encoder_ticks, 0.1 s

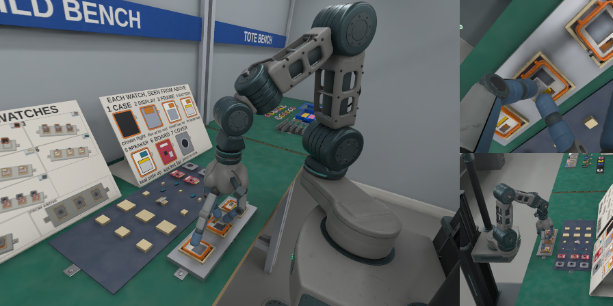R joints 49 -96 5 131 0 44 49, 365 83 853, 0 0 -100, 100 -4 0, 4, tips 0 -11 158, 114 0 146, 0 12 158, -114 0 146. Torso joints 526. Base. Camera 160 519 1253, 38 -82 -42, -88 -46 9
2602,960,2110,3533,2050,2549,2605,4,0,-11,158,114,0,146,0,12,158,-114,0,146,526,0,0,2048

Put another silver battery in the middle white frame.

2591,961,2124,3529,2050,2539,2614,0,0,-9,156,114,0,146,0,8,156,-114,0,146,526,0,0,2048
